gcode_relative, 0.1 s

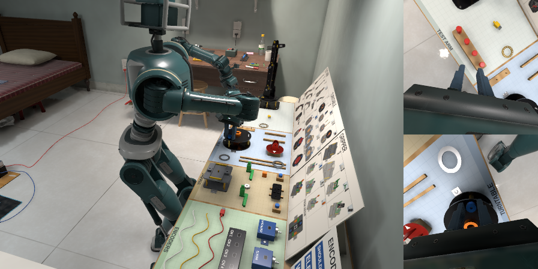R 342 80 845, 0 0 -100, -83 56 0, 27. L 388 404 935, 39 19 -90, 45 -89 1, 27. Base. Camera 188 -1161 1547, 1 87 -49, 100 0 2

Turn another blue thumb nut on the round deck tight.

T1 G91 G1 X0.0 Y0.0 Z0.0 A0.0 B0.0 C3.4 S9.3
